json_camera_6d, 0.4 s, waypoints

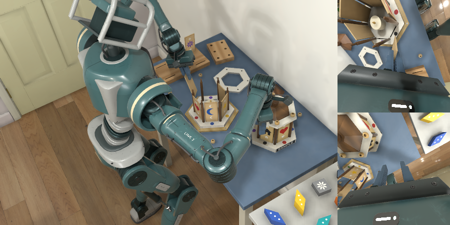R 320 49 1482, 12 66 74, 14 73 -67, 36. L 82 -153 1815, 36 70 62, -89 6 44, 4. Base. Camera 1413, -12 -66 -74
{"right": {"position": [0.320, 0.049, 1.482], "rotation": [0.983, -0.182, 0.002, 0.136, 0.730, -0.669], "gripper": 0.036}, "left": {"position": [0.082, -0.153, 1.815], "rotation": [-0.273, 0.711, -0.648, -0.893, 0.062, 0.445], "gripper": 0.004}, "base": [0.000, 0.000, 0.000]}

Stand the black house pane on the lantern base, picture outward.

{"right": {"position": [0.320, 0.049, 1.482], "rotation": [0.983, -0.182, 0.002, 0.136, 0.731, -0.669], "gripper": 0.036}, "left": {"position": [0.084, -0.134, 1.804], "rotation": [-0.494, 0.652, -0.576, -0.800, -0.081, 0.594], "gripper": 0.000}, "base": [0.000, 0.000, 0.000]}
